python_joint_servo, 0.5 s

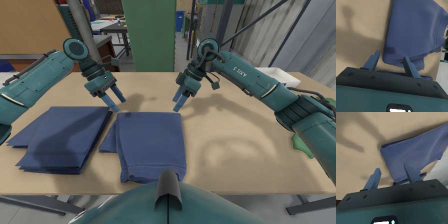R joints 77 26 -62 88 -82 93 -27, 474 -32 86, -13 45 -89, -99 0 15, 64. L joints 72 46 -55 89 103 -101 -45, 476 196 82, -15 -43 -89, -99 3 15, 64. Torso joints 245. Base. Head 0 43. Camera 112 0 378, 73 0 -68, 0 -100 0
right.servo_j([1.343, 0.452, -1.079, 1.536, -1.440, 1.617, -0.471])
right.gripper.move(0.064)
left.servo_j([1.261, 0.797, -0.956, 1.558, 1.790, -1.766, -0.788])
left.gripper.move(0.064)
torso.move(0.245)
base.move(0.000, 0.000, 0.000)
head.move(0.001, 0.752)

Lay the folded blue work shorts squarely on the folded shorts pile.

right.servo_j([1.322, 0.441, -1.094, 1.509, -1.457, 1.597, -0.484])
right.gripper.move(0.050)
left.servo_j([1.236, 0.778, -0.969, 1.537, 1.769, -1.743, -0.793])
left.gripper.move(0.050)
head.move(-0.002, 0.752)
